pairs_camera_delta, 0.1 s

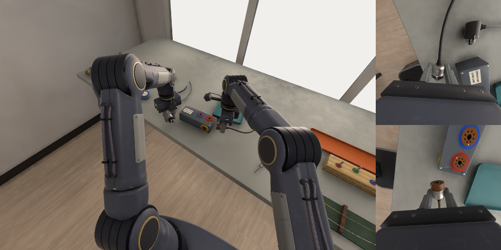R 154 9 780, -4 66 75, 22 -72 65, 30. L -86 -36 849, 1 68 74, 84 -40 36, 30. Camera 655, 0 -66 -75

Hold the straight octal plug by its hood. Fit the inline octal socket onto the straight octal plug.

R: position x=-11 y=-27 z=-34 rotation rx=-2.4 ry=-0.4 rz=+6.7 grip=-30 | L: position x=+3 y=-21 z=-25 rotation rx=-0.1 ry=+1.2 rz=+0.2 grip=-30
